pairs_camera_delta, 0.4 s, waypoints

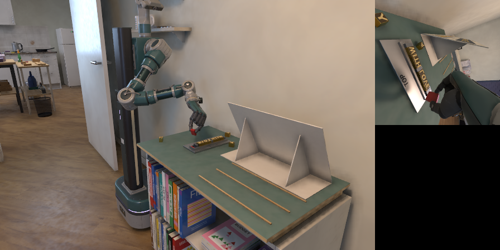R 34 23 1255, -32 95 -8, 76 20 -62, 11, tips 16 27 124, 15 61 125, 7 45 63, -10 43 56, -22 42 51. Base. Camera 569, -1 -95 -32

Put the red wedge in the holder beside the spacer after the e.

position x=+1 y=+25 z=-40 rotation rx=-11.4 ry=+8.8 rz=+16.5 grip=-11 thumb thumb_x=+1 thumb_y=+12 thumb_z=-3 index index_x=+2 index_y=-12 index_z=-4 middle middle_x=+0 middle_y=+0 middle_z=+0 ring ring_x=+0 ring_y=+0 ring_z=+0 little little_x=+0 little_y=+0 little_z=+0 | base forward=+0 left=+0 turn_left=+0.0
